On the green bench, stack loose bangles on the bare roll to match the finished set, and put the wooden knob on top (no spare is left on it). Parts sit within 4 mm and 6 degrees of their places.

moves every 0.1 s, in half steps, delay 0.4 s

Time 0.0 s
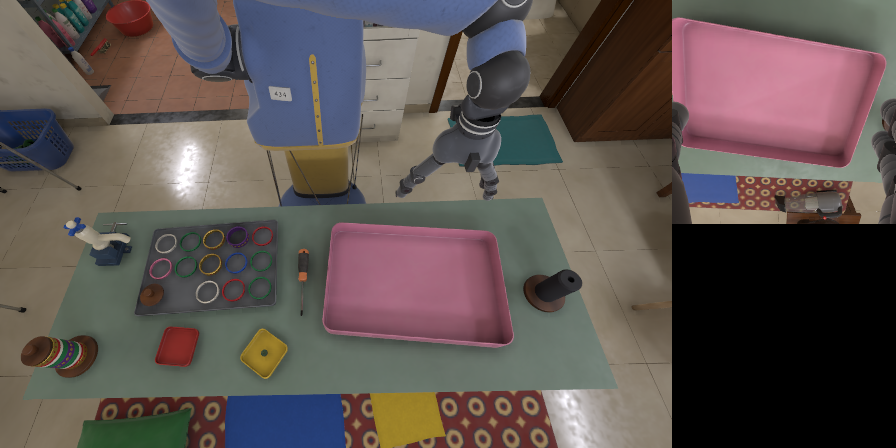C562 R553639341500600501600500502152t500408677i515590678m485590678e443537366

R500498502
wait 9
R500496502
R500488502e502492498
R500478504e502482498
R502468504e502472496
R500462504e502466496
R500452502e502458498
R500444502e502454502
R500442502e502454502
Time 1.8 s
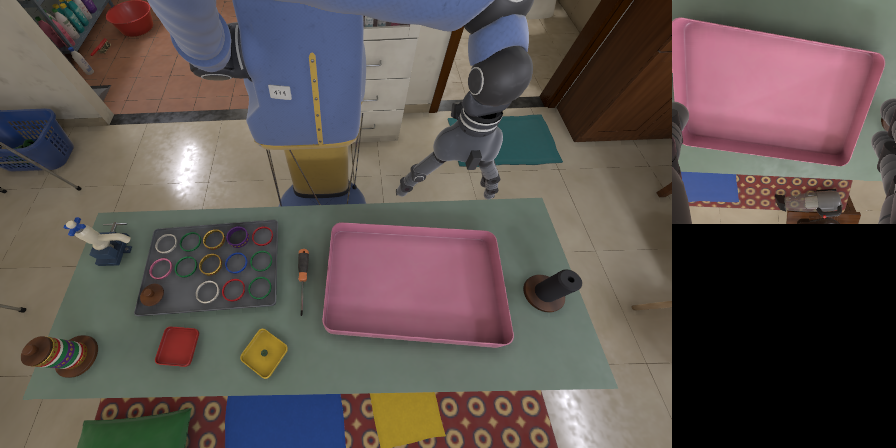C562 R553636341500600501600500502152t500408677i515590678m485590678e443535366

R500450502e502458500
R500456502e502462498
R502460502e502464496
R502458504e502462496
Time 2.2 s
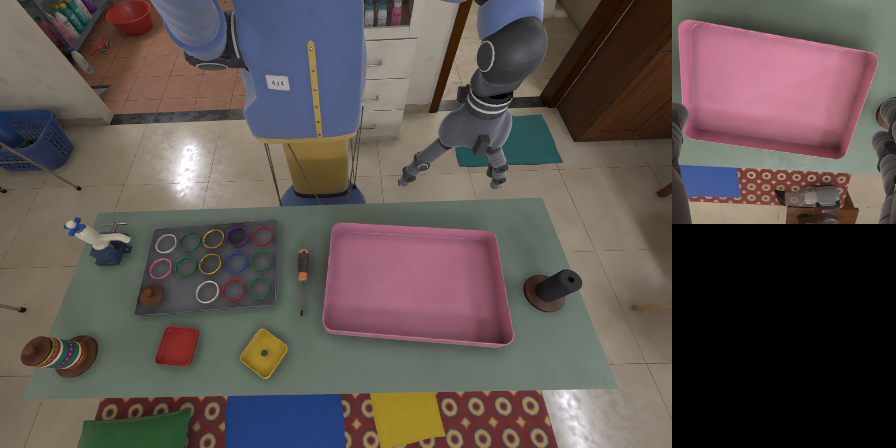C562 R553625341500600501600500502152t500408677i515590678m485590678e443523367

R500456504e502460498
R500456504e500460498
R500458502e500462496
R500456502e502460496
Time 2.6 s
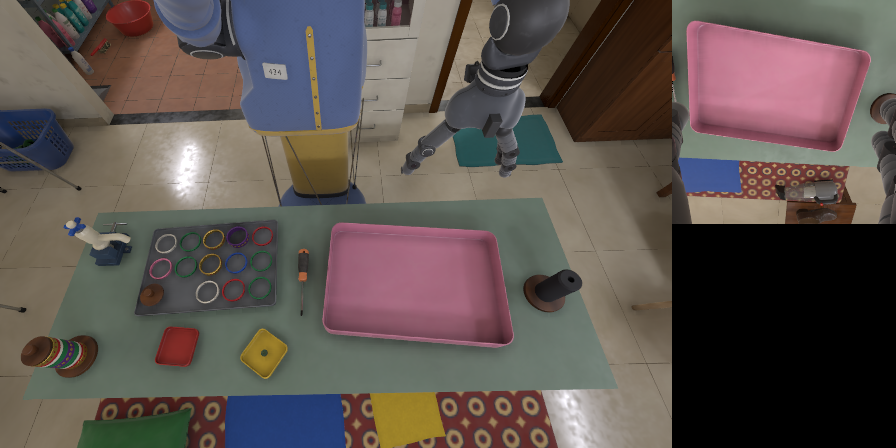C562 R553616340500600501600500502152t500408677i515590678m485590678e443514367

R500454502e502458498
R500454502e502460498
R500458504e500462496
R500458504e500462496
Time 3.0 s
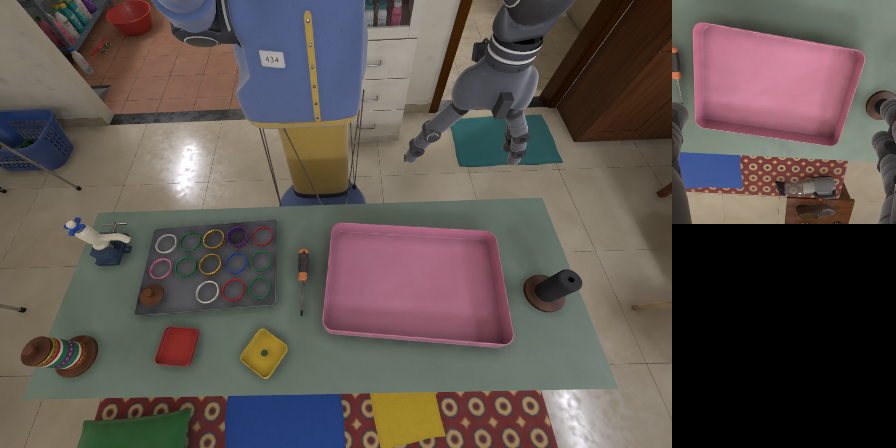C562 R553607341500600501600500502152t500408677i515590678m485590678e443505366

R500456502e502460498
R500456502e502460498
R502454504e502460498
R502454504e502460498
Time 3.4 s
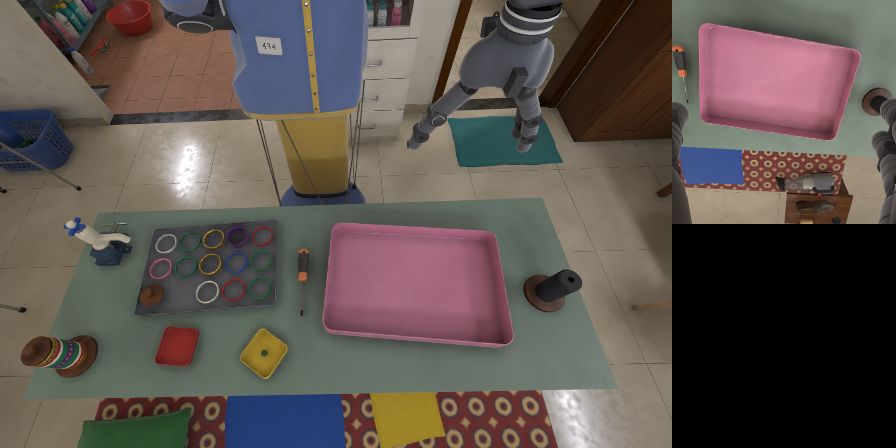C562 R553598341500600501600500502152t500408677i515590678m485590678e443496366

R500456502e502462498
R500460502e500464496
R500458502e500462496
R500460504e502462496
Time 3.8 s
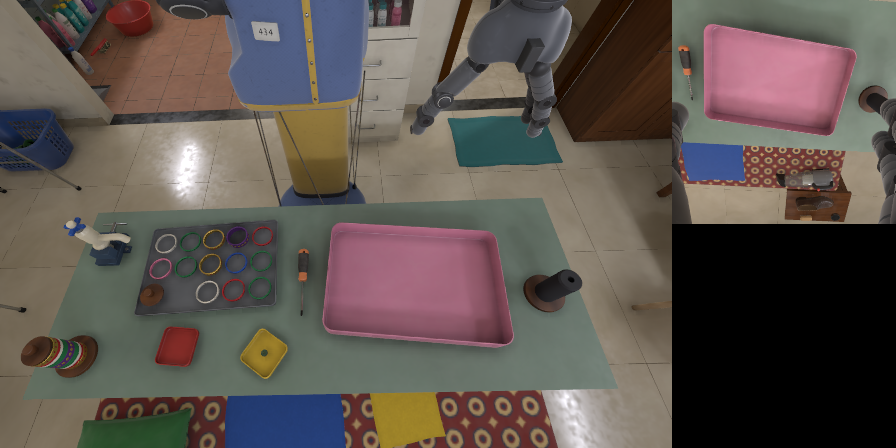C562 R553589341500600501600500502152t500408677i515590678m485590678e443487367

R500464504e501464494
R500472504e501472492
R500482502e503484494
hold
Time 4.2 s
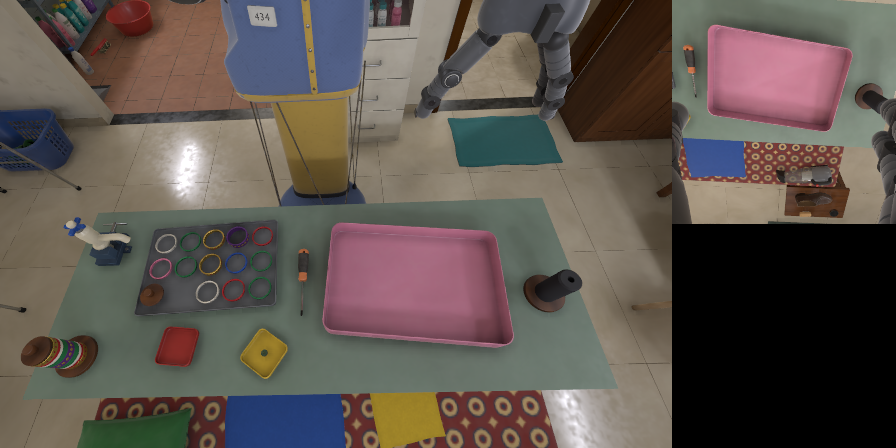C562 R553581340500600501600500502152t500408677i515590678m485590678e443479366

hold
hold
hold
hold
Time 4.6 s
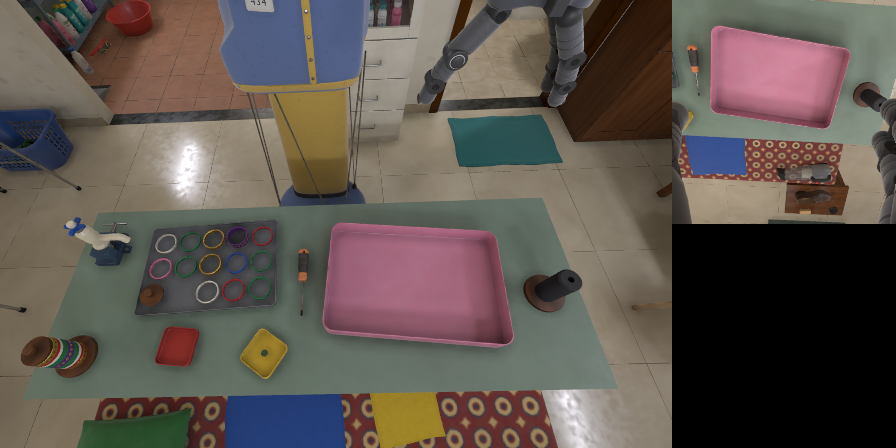C562 R552576341500600501600500502152t500408677i515590678m485590678e443474366

B500501500
B499505500
B498513500
B497522500
B496531500
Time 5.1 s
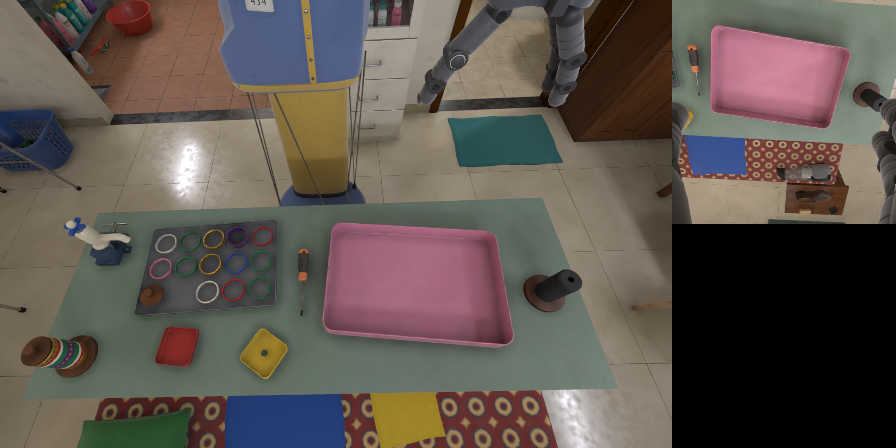C562 R553576341500600501600500502152t500408677i515590678m485590678e443474366

B495538500
B493545499
B492552499
B492557499
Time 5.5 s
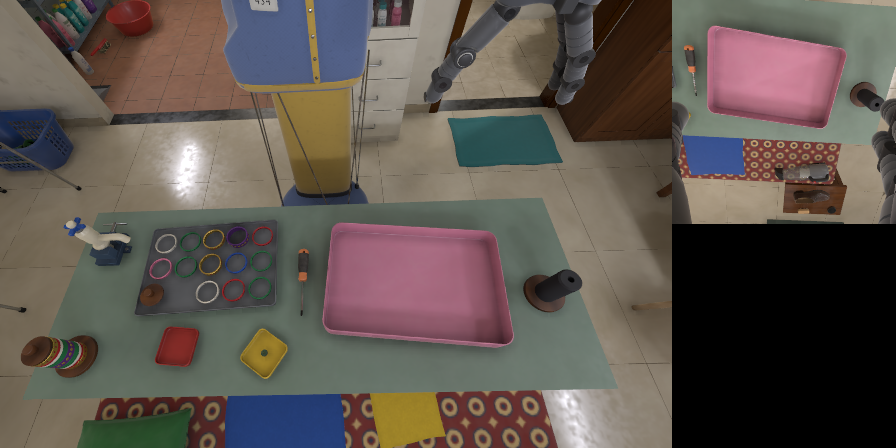C562 R558576342500600501600500502152t500408677i515590678m485590678e453475367

B492561500
B491565500
B490567500
B490568500
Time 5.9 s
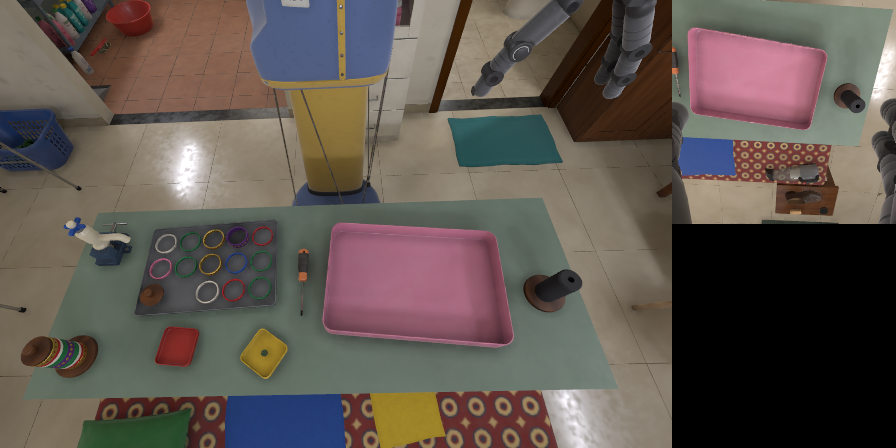C562 R579576345500600501600500501152t500408677i515590678m485590678e473474371

B491567500
B491566499
B491563499
B492559500
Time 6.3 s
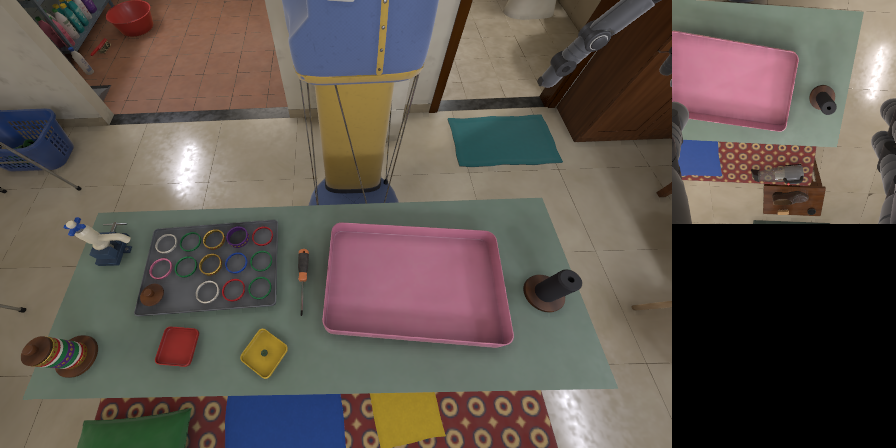C562 R606576349500600501600500501152t500408677i515590678m485590678e500474375

B492554500
B493548500
R496496504 B494541500
B495534500
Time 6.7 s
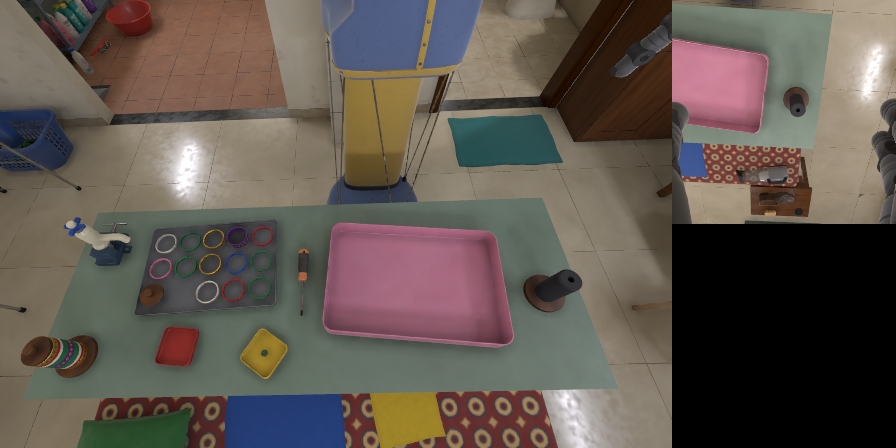C562 R633576353500600501600500501152t500408677i515590678m485590678e527474379

B496527499
B498518499
B499509500
hold
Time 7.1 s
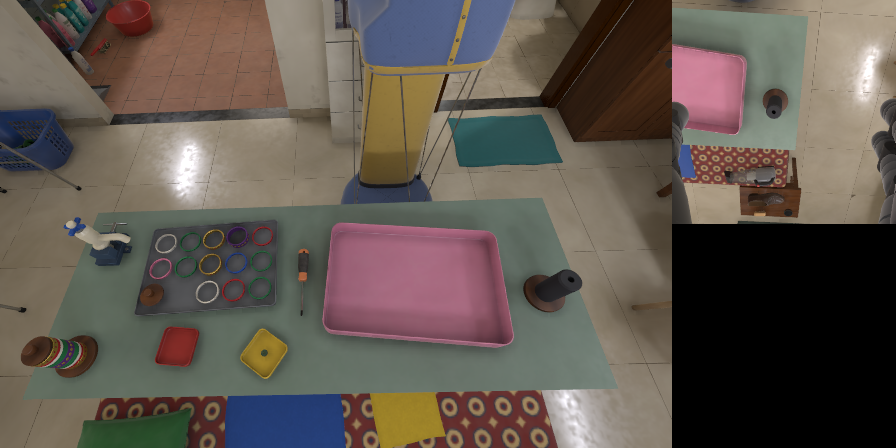C562 R651576356500600501600500501152t500408677i515590678m485590678e541474381

hold
hold
hold
hold
